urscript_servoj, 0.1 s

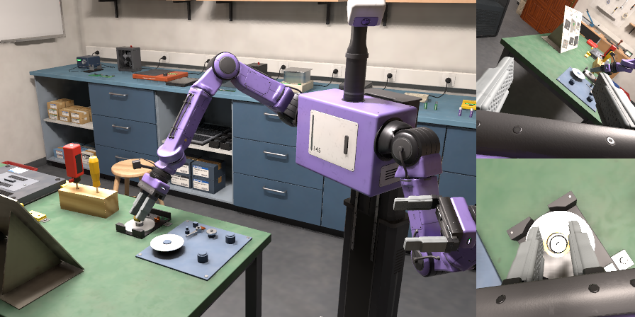R joints 130 21 8 96 53 8 98, 648 -290 46, 62 5 -78, 9 -100 0, 32. L joints 4 19 -113 120 57 126 -65, 368 456 257, 78 -62 -7, -56 -75 36, 94. Torso joints 746. Base. Camera 1106 973 698, -52 -79 -34, -84 55 0
servoj([2.2652, 0.3723, 0.1427, 1.6783, 0.9317, 0.1428, 1.7053]) # right
rq_move(169) # right
servoj([0.0688, 0.3261, -1.9774, 2.0907, 1.0025, 2.2037, -1.1298]) # left
rq_move(0) # left
set_torso([0.746])
set_base([0.000, 0.000, 0.0000])

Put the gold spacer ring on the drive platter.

servoj([2.2592, 0.3783, 0.1491, 1.6777, 0.9232, 0.1499, 1.7035]) # right
rq_move(186) # right
set_base([0.000, 0.000, 0.0001])
